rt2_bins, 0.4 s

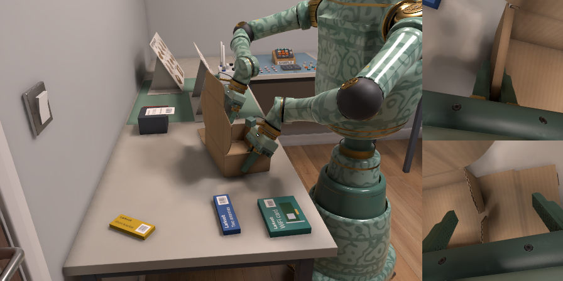R 492 -123 886, 47 3 -88, 7 -100 0, 110. L 490 131 832, 59 2 -80, 4 -100 0, 9. Base. Camera 781 1019 1370, -19 -88 -43, -97 23 -4

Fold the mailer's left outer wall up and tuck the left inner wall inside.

0 96 111 124 129 181 119 0 110 150 128 129 129 114 255 128 128 128
